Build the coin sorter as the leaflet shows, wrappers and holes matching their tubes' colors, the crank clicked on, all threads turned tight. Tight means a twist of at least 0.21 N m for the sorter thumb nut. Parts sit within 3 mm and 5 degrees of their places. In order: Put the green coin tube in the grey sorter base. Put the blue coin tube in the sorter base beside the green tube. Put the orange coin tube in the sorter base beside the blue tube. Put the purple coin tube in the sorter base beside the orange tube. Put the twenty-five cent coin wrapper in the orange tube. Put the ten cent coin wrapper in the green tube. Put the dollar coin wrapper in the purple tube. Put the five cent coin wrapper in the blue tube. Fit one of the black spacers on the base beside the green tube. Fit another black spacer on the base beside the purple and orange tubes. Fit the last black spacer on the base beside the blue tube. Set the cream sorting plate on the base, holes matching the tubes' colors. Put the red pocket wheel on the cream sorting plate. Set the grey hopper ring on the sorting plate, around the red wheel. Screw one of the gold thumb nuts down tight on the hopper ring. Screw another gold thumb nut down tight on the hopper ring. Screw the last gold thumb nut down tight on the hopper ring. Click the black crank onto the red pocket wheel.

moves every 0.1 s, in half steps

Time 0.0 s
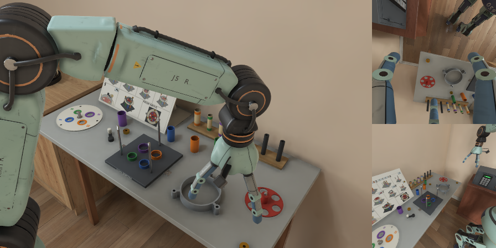C536 R528634373500600500441501581142t500418647i571541647m429541647e446545356

hold
B504502503
B513507512
B525514524
B537521535
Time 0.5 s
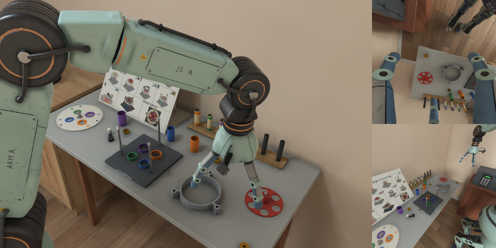C536 R530634386501600500437500578142t500418647i571541647m429541647e449545362

B545526542
B550529547
B553531551
B551530550
B547527546
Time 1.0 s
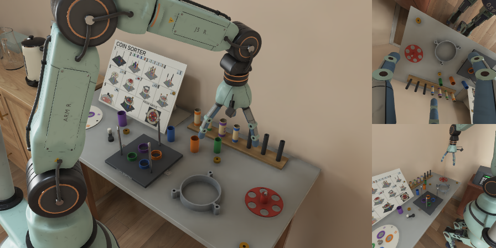C536 R533634435500600499424501565142t500418647i571541647m429541647e457545395

B540522538
B530517528
B518511517
hold
hold
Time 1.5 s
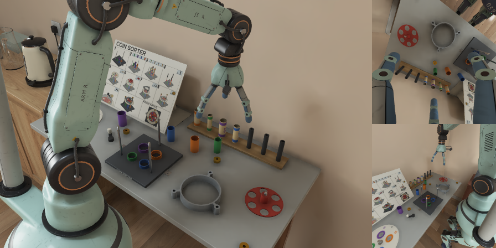C536 R531634455501600499420501559142t500418647i571541647m429541647e459545413

hold
hold
hold
hold
hold
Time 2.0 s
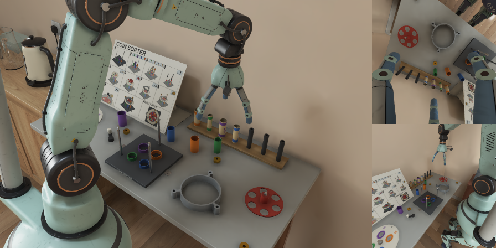C536 R531634454501600500420501559142t500418647i571541647m429541647e459545413

R501512508t500502500i498499500m502499500
R502526522500498500500t500512500i490494500m510494500
R502544538500496500500i490494500m510494500
R501558548500496500500t500510499i491495499m509495499
R501570556500494500500t500507499i491495499m509495499
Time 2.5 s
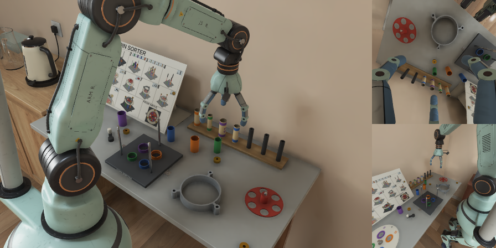C536 R531645463500600499418501557120t500431646i559534647m441534647e463548417

R502574560500494500500t500506500i490495500m510495500
R502576560502494500500t500505500i489494500m511494500
R502576560502494500500t500506500i489494500m511494500
R502576560502494500500t500507500i490494500m510494500
R502574562502494498500t500508500i490494500m510494500
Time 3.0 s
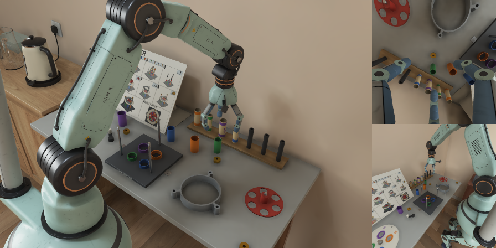C536 R532666480500600499415500552090t500441646i543525647m457525647e474557430

R504576563502496498500t500509500i490494500m510494500
R502576560500496500500t500509500i490494500m510494500
R503572557500494500500t500509500i490494500m510494500
R504564547t500511500i490494500m510494500
R501552528502498498500t500512500i496497500m504497500
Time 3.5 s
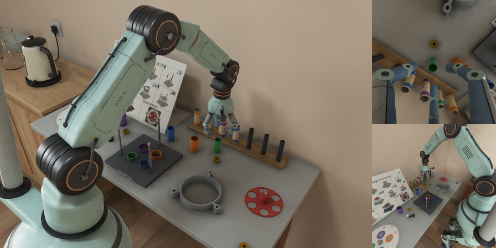C536 R532685494500600499413500549057t500457646i529517647m471517647e482571443

R501536512t500512500i496497500m504497500
R500518502502498500500t500512500
R500504500t500507498i488493496m512493496
Rt500503500i499500500m501500500
Rt500508498i490495497m510495497
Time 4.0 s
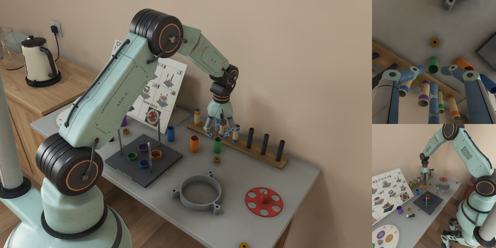C536 R533688495500600500412500548038t500469646i522513645m478513645e483573445

R500504500t500502501i499500502m501500502
R500518500t500503501i498499501
R502534500t500502502i499499502m501499502
R502542500t500504501i497498501m503498501
R504538500t500505500i496498500m505497500
